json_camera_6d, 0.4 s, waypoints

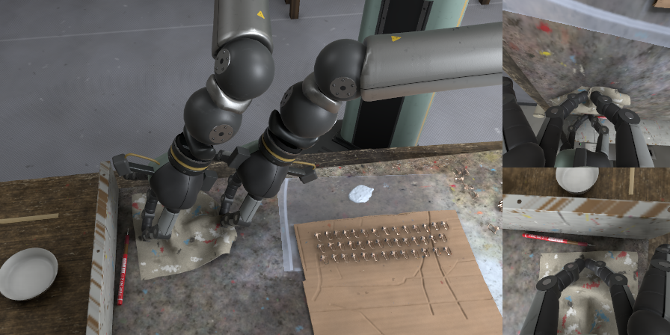R -160 92 797, -47 69 55, -29 -71 64, 0, tips 0 -11 146, 23 101 131, 0 4 148, -23 101 131. L -39 69 817, -50 63 60, 16 74 -65, 1, tips 0 16 146, 23 -103 129, 0 -3 148, -23 -103 129. Camera 716, 0 -66 -75
{"right": {"position": [-0.160, 0.092, 0.797], "rotation": [-0.832, -0.145, -0.535, -0.289, -0.710, 0.642], "gripper": 0.000, "thumb": [0.000, -0.011, 0.146], "index": [0.023, 0.101, 0.131], "middle": [0.000, 0.004, 0.148], "ring": [-0.023, 0.101, 0.131]}, "left": {"position": [-0.039, 0.069, 0.817], "rotation": [0.854, 0.232, 0.466, 0.156, 0.741, -0.654], "gripper": 0.001, "thumb": [0.000, 0.016, 0.146], "index": [0.023, -0.103, 0.129], "middle": [0.000, -0.003, 0.148], "ring": [-0.023, -0.103, 0.129]}}

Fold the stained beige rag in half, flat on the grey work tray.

{"right": {"position": [-0.162, 0.088, 0.795], "rotation": [-0.833, -0.140, -0.535, -0.288, -0.716, 0.635], "gripper": 0.000, "thumb": [0.000, 0.008, 0.138], "index": [0.023, 0.100, 0.132], "middle": [0.000, -0.020, 0.134], "ring": [-0.023, 0.100, 0.132]}, "left": {"position": [-0.039, 0.071, 0.824], "rotation": [0.858, 0.224, 0.463, 0.152, 0.750, -0.644], "gripper": 0.000, "thumb": [0.000, 0.001, 0.141], "index": [0.023, -0.100, 0.132], "middle": [0.000, 0.014, 0.139], "ring": [-0.023, -0.100, 0.132]}}
